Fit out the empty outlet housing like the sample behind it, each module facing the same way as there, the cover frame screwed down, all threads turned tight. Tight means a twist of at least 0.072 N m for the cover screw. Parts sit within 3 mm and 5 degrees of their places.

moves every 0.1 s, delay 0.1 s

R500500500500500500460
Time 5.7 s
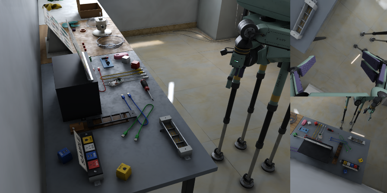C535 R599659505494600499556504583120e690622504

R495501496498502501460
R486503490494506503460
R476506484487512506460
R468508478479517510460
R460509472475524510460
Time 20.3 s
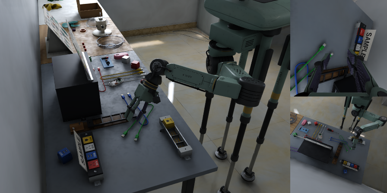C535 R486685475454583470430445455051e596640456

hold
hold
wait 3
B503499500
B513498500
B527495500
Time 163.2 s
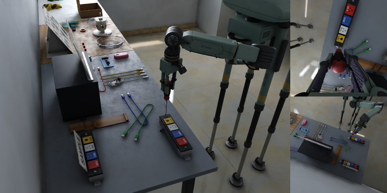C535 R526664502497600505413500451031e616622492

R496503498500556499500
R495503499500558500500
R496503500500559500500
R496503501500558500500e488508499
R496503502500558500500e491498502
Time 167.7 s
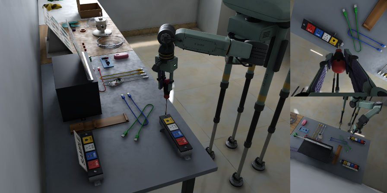C535 R524662501503600504412500548031e610619494

R504500499500442500500e510504497
R504499500500443500500e510502498
R504500502500443500500e509502498
R504500502501446500500e509502498
R503501501501466500500e504505497
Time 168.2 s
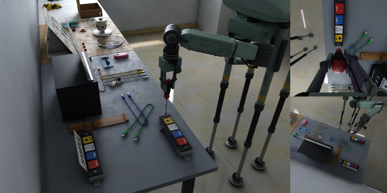C535 R526662501498600505410500456031e615620493

R501502500500488500500e500508496
R500504500
R500504500
R500505501
R500505500500503500500
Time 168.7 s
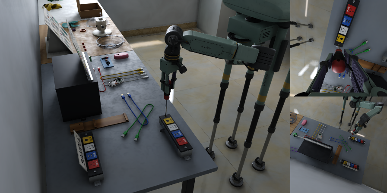C535 R526664502497600504421500439031e616622492

R498503499500523500500
R497503498500545500500e489510497
R496503498500556500500
R496503499500557500500
R495503500500558500500
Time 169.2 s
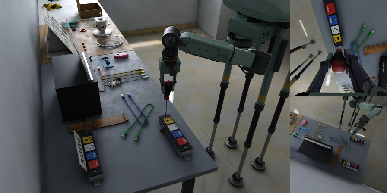C535 R525664501500600505401500510031e611628490

R495503501500558499500e488502501
R496503502500558500500e490499502
R497503503500558500500e494498502
R497503503500558500500e494498502
R498503503500558500500
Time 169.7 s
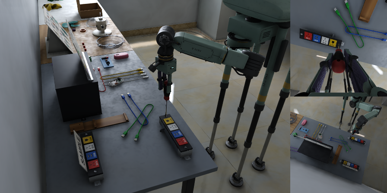C535 R523664502505600502452500588031e606628491

R499503504500558500500e498498501
R500503504500558500500e500497501
R501503504500558500500e501503499
R501503503500559499500e504500499
R502503503501559499500
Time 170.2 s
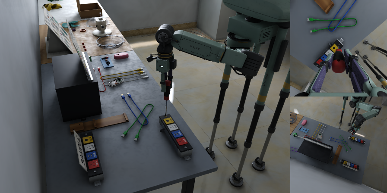C535 R523664505504600496554501584031e605628491

R503502502500557500500e506505497
R504502502500557500500e510499499
R504503501500558500500e509504497
R504502500500558500500e510503497
R504502499501557499500e510502498
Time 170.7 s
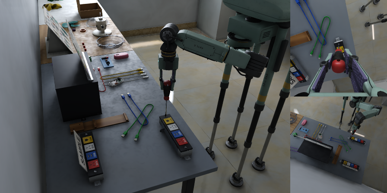C535 R525664506499600494598500482031e610629490

R504503498500558500500e507506497
R504503498500555500500e510502498
R502502498500533500500e506498500
R500502499500513500500
hold
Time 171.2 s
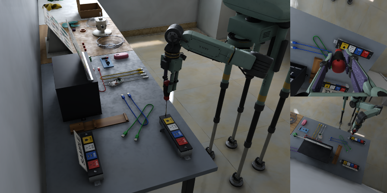C535 R526664505495600497562500421031e614629489

hold
R500497500500500500500
R500492501500496500500
R498492501500476500500
R497496502500455500500
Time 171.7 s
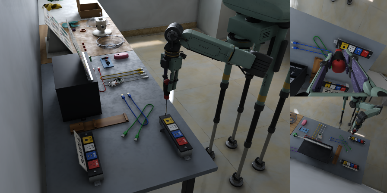C535 R526662505496600497566500425031e614628489

R496499502500445500500
R496500501500443500500
R495500500500442500500e493488506
R495500499500443500500e492493504
R496500498500444500500e492497503
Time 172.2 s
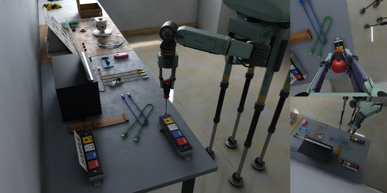C535 R524662505502600495596500528031e610619494

R497499497500442500500e493500502
R497500497499443500500
R498500496499443500500e496500501
R499499496500443501500e498500500
R500500496500442501500e501498500
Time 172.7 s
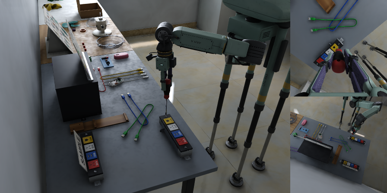C535 R522662504505600499521500598031e607618495

R501500496500443500500e501501499
R501500496500443500500e502502499
R502500496500443500500e504503498
R504499497500443500500e507501498
R504499497500442500500e508503497
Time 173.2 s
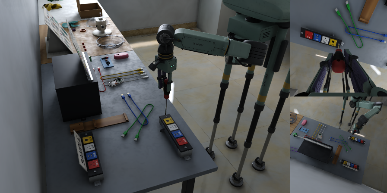C535 R523662502504600504432500573031e609619494

R504500498500442500500e508505496
R504500499500442499500e510503497
R505500500500442499500e510504497
R504500502500444500500e510501498
R504500502500447500500e509504497
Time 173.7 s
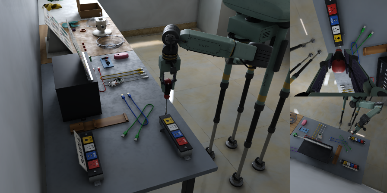C535 R525662501498600505406500466031e615620493

R503500502500466500500e505504498
R501502501501487500500
R500504500
R500505500
R500505500
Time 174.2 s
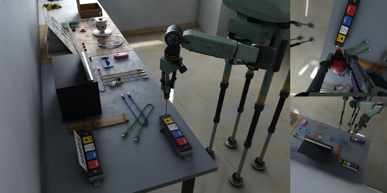C535 R526664502497600505421501439031e616622492

R499505499499504500500
R498504499500524500500
R497503498500545500500
R496503498500555500500e488510497
R496503499500558500500e486512497
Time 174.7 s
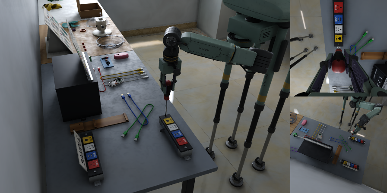C535 R525664501499600505401500488031e612626491

R496503500500559500500
R495503501500559500500e487506500
R496503502500559500500e490499502
R497503503500557500500e492500501
R497503503500558500500e495497502
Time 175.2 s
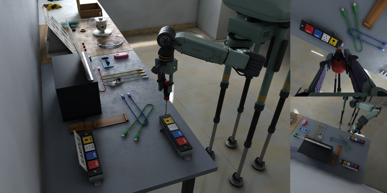C535 R523664502504600503442500582031e606628491

R498503504500558500500
R499503504500558500500e498502500
R500503504500558500500e500498501
R501503504500557500500e501502499
R501503504500558500500e503501499
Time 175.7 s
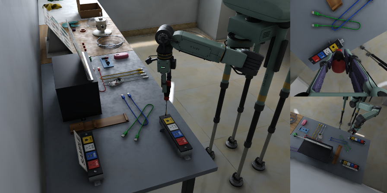C535 R523664504504600497545501589031e605628491

R502503503500558499500e505499499
R503503502500559500500
R504503501501558500500e509503497
R504503501500558499500e510501498
R504503501500559500500e508505497
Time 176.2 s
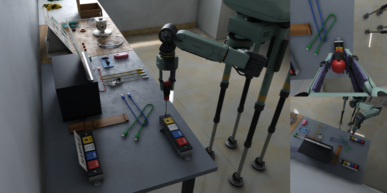C535 R524664506500600494600501504031e609628490

R504503499500559500500e509502498
R504503498500559499500e509505497
R503503498500554500500e510501498
R502503498500534500500
Re503497501
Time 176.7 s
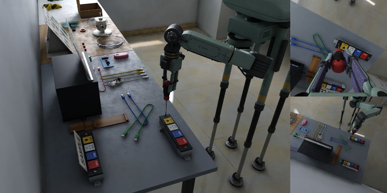C535 R526664505495600497563500422031e614629489

hold
hold
R500497500
R499492500500497500500
R498492501500477500500
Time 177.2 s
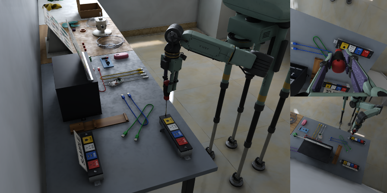C535 R526663505495600497563500422031e614627490

R497496502500455500500
R496499502500445500500
R496499501500442500500
R496499500500442500500e492492505
R495500499500443500500e491495504
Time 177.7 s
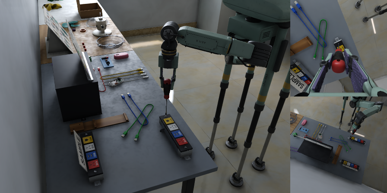C535 R524662505500600494600500508031e611619494

R496501498500443500500e491501501
R497499498500443501500e493498502
R497500497500442501500e495498502
R498500496500442500500e495500501
R499500496500444500500e498497502
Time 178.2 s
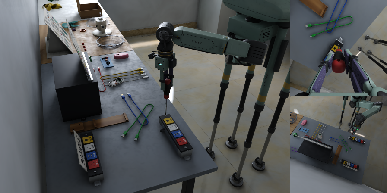C535 R522662504505600498541500591031e608618495

R499500496500443500500e499500500
R501499496499443500500e501500499
R501500496500443500500e503502498
R502500496500443500500e505501499
R503500496500442500500e507503498
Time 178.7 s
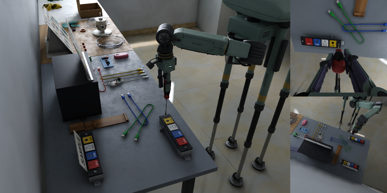C535 R523662502504600503440500580031e609618494

R504499497500443500500e509501498
R505500499500443500500e509504496
R505500500500443499500e510502497
R504500500500442500500e509504497
R504499501500442500500e509502498
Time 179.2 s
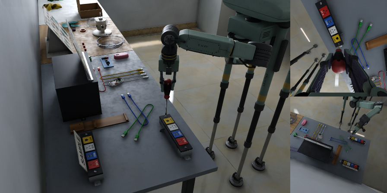C535 R525662501500600505400500497031e613619493

R504500501500446500500e509503498
R502501502501467500500e505501499
R501502501
R500503500
R500504500500500500500
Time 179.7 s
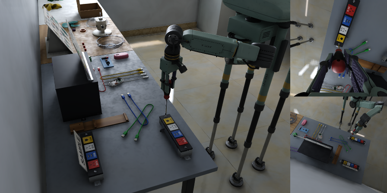C535 R526663502497600505421500439031e616621492

R500506500
R500506500500504500500
R499503499500523500500
R497502498500543500500
R496502498500552500500
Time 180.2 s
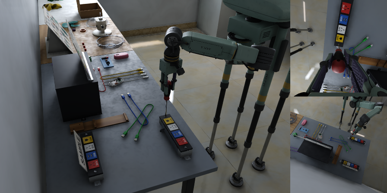C535 R525665501498600505406500467031e614624491

R496502499500555500500e486512497
R496502500500556500500
R496502501500556500500
R496502502500556500500e490502501
R496502503500556500500e492498502
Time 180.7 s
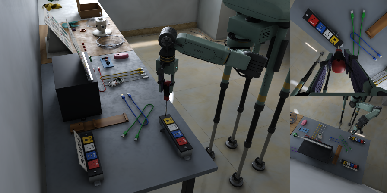C535 R523665501503600504417500555031e608629490

R497502503500555500500e493501501
R498502503500555500500e496498502
R499502503501555500500
R499502504500555500500e498503499
R500502504500556500500e501496501
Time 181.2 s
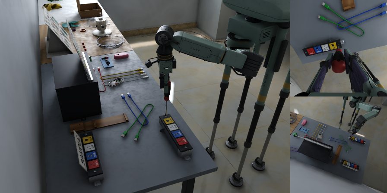C535 R522665503505600499514500599031e605628491

R501502504500551500500e502498500
R501502502500534500500
hold
R499502499501503500500
hold
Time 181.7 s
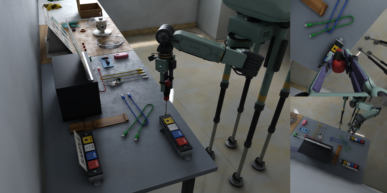C535 R523665504504600497558500581031e605628491

R500502500
R500502501500504500500
R501502501500522500500e502502499
R502502502500537500500e506496500
R501502501500528500500
